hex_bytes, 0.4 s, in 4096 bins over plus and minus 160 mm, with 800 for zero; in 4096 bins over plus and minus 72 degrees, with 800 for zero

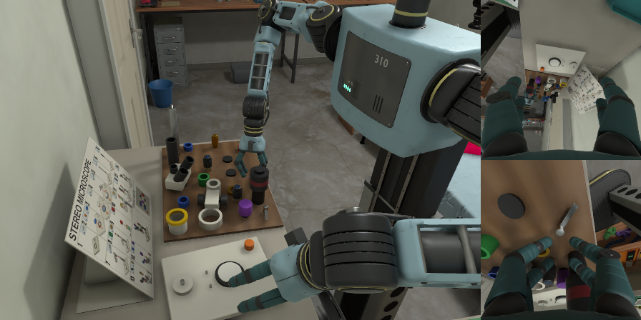R 42 741 952, -4 97 -25, 98 0 -18, 24, tips 19 -20 131, 19 20 131, -19 20 131, -19 -20 131. L 64 464 338, -25 84 49, -89 0 -46, 112, tips 19 66 131, 19 -66 131, -19 -66 131, -19 66 131. Base. Camera 811, 1 59 81, 100 -1 0

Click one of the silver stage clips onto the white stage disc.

83E7FA8EF8077FD806C93800800800800800800800800800800800800800805802800800800000800800800800800800800800800800800800800800800
